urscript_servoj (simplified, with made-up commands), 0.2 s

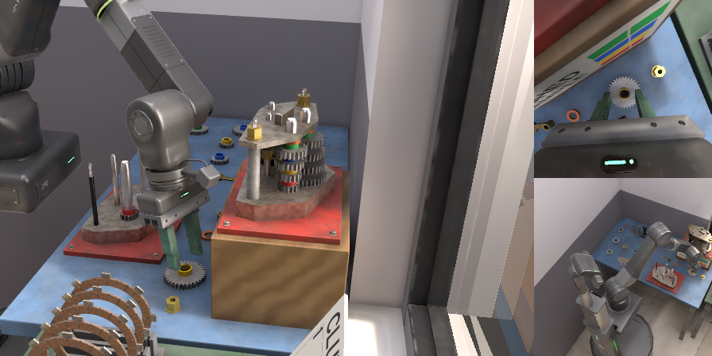R joints 28 51 82 1 37 -3, 538 -332 43, 17 -9 -98, -44 -90 0, 42. Torso joints 472. Base. Camera 748 -1104 566, -10 90 -44, 99 12 3
servoj([0.4974, 0.8845, 1.4232, 0.0102, 0.6378, -0.0451])
rq_move(156)
set_torso([0.472])
set_base([0.000, 0.000, 0.0000])

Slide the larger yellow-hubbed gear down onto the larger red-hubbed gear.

servoj([0.4970, 0.8907, 1.4265, 0.0061, 0.6185, -0.0379])
set_base([0.000, 0.000, -0.0005])
